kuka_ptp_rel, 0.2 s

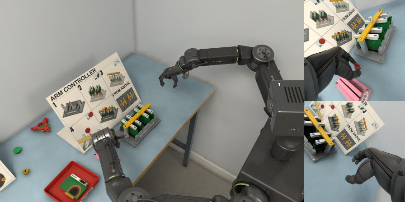R joints 121 48 -117 93 -88 53 -150, 606 -217 1002, 0 0 -100, 96 28 0, 44, tips 13 11 104, 20 68 105, 5 68 105, -8 34 55, -18 33 50. L joints 95 40 -99 74 110 -51 -1, 627 153 906, -18 -18 -97, -83 56 5, 10, tips 13 -23 104, 13 -54 105, 6 -37 54, -8 -34 48, -18 -34 44. Torso joints 623. Base. Camera 119 593 1818, 42 -58 -70, -81 -59 1

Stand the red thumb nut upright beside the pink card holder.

R: GRIP(44.0)
L: PTP_REL {A1 4.78, A2 0.53, A3 -5.28, A4 8.45, A5 -12.01, A6 1.22, A7 12.33}
L: GRIP(0.0)
